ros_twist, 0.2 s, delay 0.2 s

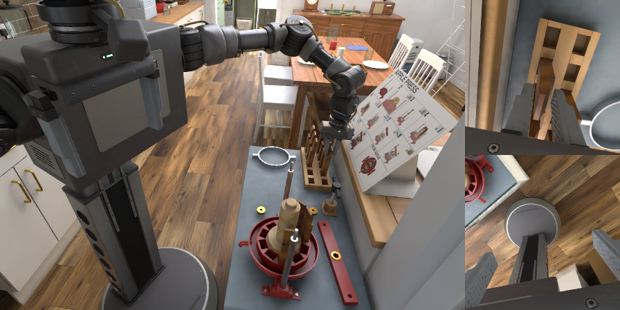R 341 -182 1316, 0 0 -100, 0 -100 0, 110. L 488 572 900, 0 0 -100, -91 -41 0, 22. Base. Camera 607 -345 1502, -42 68 -60, 85 53 1

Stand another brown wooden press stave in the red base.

right_twist: {linear: {x: 0.000, y: 0.000, z: 0.000}, angular: {x: 0.00, y: 0.00, z: 0.00}}
right_gripper: {position: 0.110}
left_twist: {linear: {x: 0.000, y: 0.000, z: 0.000}, angular: {x: 0.00, y: 0.00, z: 0.00}}
left_gripper: {position: 0.000}
cmd_vel: {linear: {x: 0.000, y: 0.000}, angular: {z: 0.00}}
